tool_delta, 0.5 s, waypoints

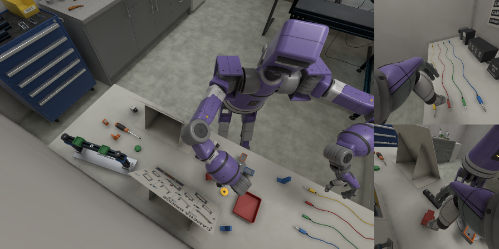R 147 958 288, -34 94 0, 1 0 100, 57, tips 15 11 124, 24 83 125, 7 83 125, -10 40 66. L 657 840 165, -10 95 -31, -95 0 30, 54, tips 15 -12 124, 24 -81 125, 6 -81 125, -10 -40 66. Base. Camera 1063, 1 85 52, 100 -1 0

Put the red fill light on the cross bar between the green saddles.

R493500544500500500497t500501500i500498500m500498500r500500500 L500500500500500500499t500500500i500500500m500500500r500500500
